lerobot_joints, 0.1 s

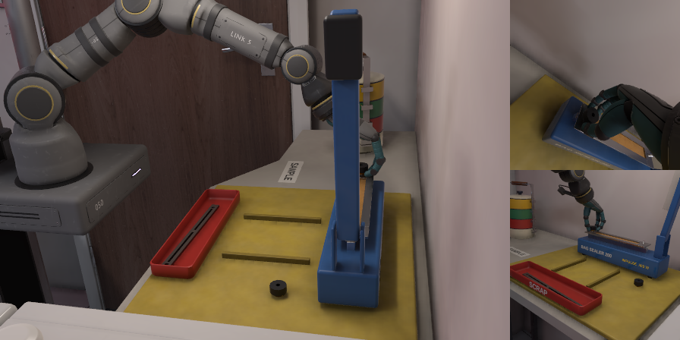R joints -32 51 -36 73 23 30 11, 654 73 111, -2 0 -100, 98 -22 -2, 23, tips 12 22 104, 21 58 105, 3 57 104. Torso joints 524. Base. Camera 716 -824 491, -26 89 -39, 97 25 -7
{"j1.pos": -31.6, "j2.pos": 51.4, "j3.pos": -35.9, "j4.pos": 73.0, "j5.pos": 23.5, "j6.pos": 29.6, "j7.pos": 10.9, "grip.pos": 28, "thumb_x.pos": 12.2, "thumb_y.pos": 22.3, "thumb_z.pos": 103.8, "index_x.pos": 21.4, "index_y.pos": 58.0, "index_z.pos": 104.7, "middle_x.pos": 3.1, "middle_y.pos": 57.1, "middle_z.pos": 104.3, "t1.pos": 523.7, "forward.pos": 0.0, "left.pos": 0.0, "turn_left.pos": 0.0}

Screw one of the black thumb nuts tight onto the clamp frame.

{"j1.pos": -4.0, "j2.pos": 47.3, "j3.pos": -2.5, "j4.pos": 70.4, "j5.pos": 28.4, "j6.pos": 30.7, "j7.pos": -41.0, "grip.pos": 39, "thumb_x.pos": 12.5, "thumb_y.pos": 17.2, "thumb_z.pos": 103.9, "index_x.pos": 19.9, "index_y.pos": 63.3, "index_z.pos": 105.5, "middle_x.pos": 3.2, "middle_y.pos": 60.1, "middle_z.pos": 104.6, "t1.pos": 523.5, "forward.pos": 0.0, "left.pos": 0.1, "turn_left.pos": 0.0}
